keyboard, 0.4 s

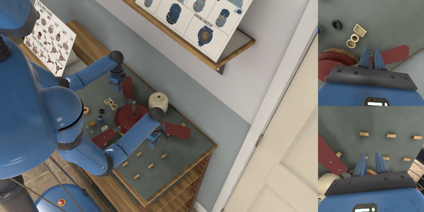R 63 1397 895, 0 100 0, -56 0 -83, 28. L -137 1390 1233, 0 100 0, 34 0 94, 15. Base. Camera 2284, 5 78 63, 100 -6 0

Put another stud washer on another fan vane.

L> d45 r8 s43 e30 x5
